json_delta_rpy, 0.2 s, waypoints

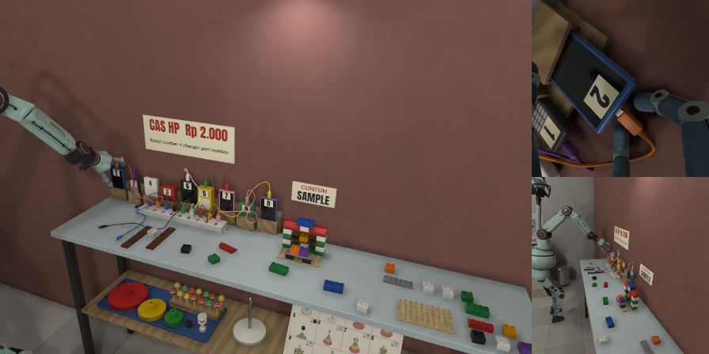R 625 -310 163, 82 -15 -55, 54 -8 84, 78, tips 0 -93 142, 21 12 144, -21 13 143. Base. Camera -873 -1183 829, 91 12 -39, 14 -99 4

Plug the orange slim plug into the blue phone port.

{"arm": {"position": {"x": 5.9, "y": 0.8, "z": 14.0}, "rotation": {"roll": 1.8, "pitch": 6.6, "yaw": -0.4}, "grip": 0.68, "thumb": {"thumb_x": 0.0, "thumb_y": 0.6, "thumb_z": 0.8}, "index": {"index_x": 9.7, "index_y": 8.2, "index_z": 3.5}, "middle": {"middle_x": -10.4, "middle_y": 11.6, "middle_z": 3.8}}, "base": {"forward": 0.3, "left": -0.3, "turn_left": 0.0}}
